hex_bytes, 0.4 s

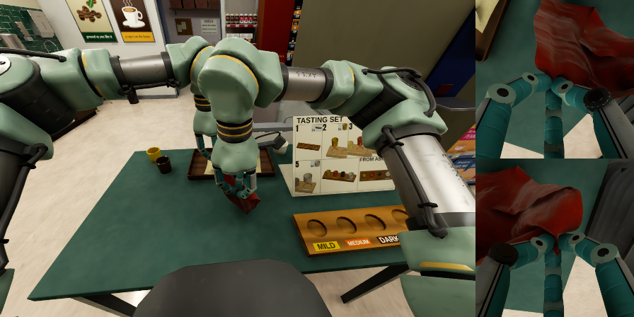R -1 287 245, 3 100 2, -25 2 -97, 0, tips 0 -9 147, 8 5 148, -5 1 147. L -66 287 378, 3 100 2, 91 -2 -41, 0, tips 0 4 148, 10 -6 147, -6 -5 148. Base. Head -5 38. Camera 522, 0 62 79, 100 0 0

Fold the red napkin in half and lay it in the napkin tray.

93B6825C988C8594D4FFF8008008008008008008008008008297FF5AF7BF8954E7FFF800800800800800800800800800800800800800800
